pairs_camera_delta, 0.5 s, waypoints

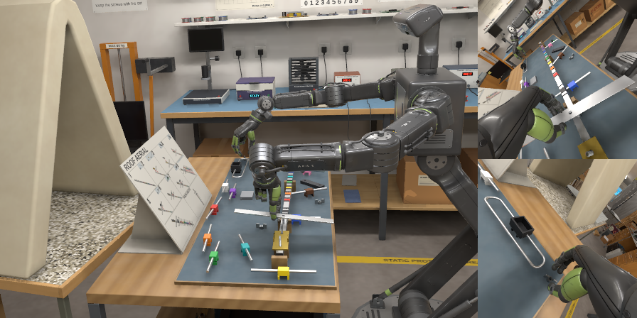R 25 -29 2127, 5 95 31, -97 12 -20, 25, tips 15 27 125, 23 66 126, 6 67 125, -10 40 66, -21 39 60. L 100 152 1419, 6 95 31, -14 31 -94, 19, tips 15 -29 124, 23 -63 126, 6 -63 125, -10 -42 56, -22 -42 51. Base. Camera 683, -5 -95 -31

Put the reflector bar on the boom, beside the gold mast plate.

R: position x=-1 y=+0 z=+1 rotation rx=-0.1 ry=+0.0 rz=+0.0 grip=+1 thumb thumb_x=+0 thumb_y=+0 thumb_z=+0 index index_x=+0 index_y=+0 index_z=+0 middle middle_x=+0 middle_y=+0 middle_z=+0 ring ring_x=+0 ring_y=+0 ring_z=+0 little little_x=+0 little_y=+0 little_z=-1 | L: position x=-1 y=+7 z=+4 rotation rx=-0.2 ry=+2.2 rz=-5.2 grip=-15 thumb thumb_x=+2 thumb_y=-20 thumb_z=-7 index index_x=-1 index_y=+12 index_z=-4 middle middle_x=-1 middle_y=+7 middle_z=-3 ring ring_x=+0 ring_y=+0 ring_z=+1 little little_x=+0 little_y=+0 little_z=+0 | base forward=+0 left=+0 turn_left=+0.0
